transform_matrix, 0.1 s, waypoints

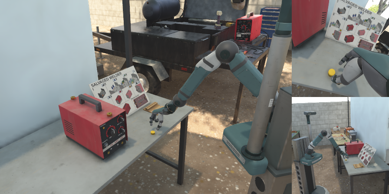R 412 469 50, -15 30 -94, 90 44 -1, 28, tips 15 18 124, 15 76 125, 6 44 75. Base. Camera -672 731 816, 87 -17 -46, -20 -98 -2
matrix: -0.410 0.899 -0.152 0.412 0.848 0.437 0.301 0.469 0.337 -0.005 -0.942 0.050; gripper: 0.028; thumb: 0.015 0.018 0.124; index: 0.015 0.076 0.125; middle: 0.006 0.044 0.075
base: 0.000 0.000 0.000

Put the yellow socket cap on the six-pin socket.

matrix: -0.398 0.905 -0.149 0.409 0.852 0.425 0.305 0.472 0.340 -0.005 -0.941 0.039
